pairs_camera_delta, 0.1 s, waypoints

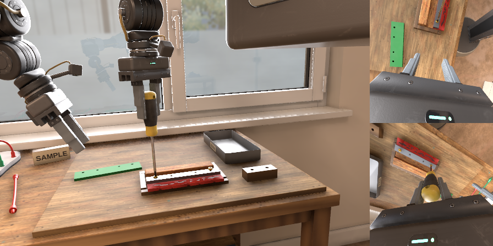R -81 -25 602, 5 97 22, -62 21 -76, 33. L -229 42 585, 52 81 29, 20 21 -96, 56. Camera 1048, -5 -97 -23

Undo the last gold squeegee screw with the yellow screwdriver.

R: position x=-1 y=+4 z=-1 rotation rx=-1.1 ry=-21.4 rz=-5.0 grip=-32 | L: position x=+0 y=+0 z=+0
